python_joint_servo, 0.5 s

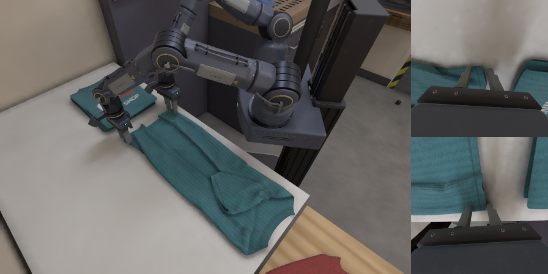R joints -20 68 5 83 -29 43 -9, 472 32 22, -7 5 -100, 81 -57 -9, 36. L joints 1 70 -9 56 -18 58 -119, 617 234 22, -7 5 -100, 81 -58 -9, 39. Torso joints 571. Base. Camera 202 821 756, 9 -65 -75, -99 -15 0
right.servo_j([-0.343, 1.190, 0.091, 1.456, -0.498, 0.746, -0.150])
right.gripper.move(0.036)
left.servo_j([0.010, 1.222, -0.154, 0.975, -0.309, 1.013, -2.069])
left.gripper.move(0.039)
torso.move(0.571)
base.move(0.000, 0.000, 0.000)

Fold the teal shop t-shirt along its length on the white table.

right.servo_j([-0.342, 1.204, 0.087, 1.451, -0.501, 0.735, -0.148])
left.servo_j([0.015, 1.235, -0.154, 0.972, -0.310, 1.001, -2.068])
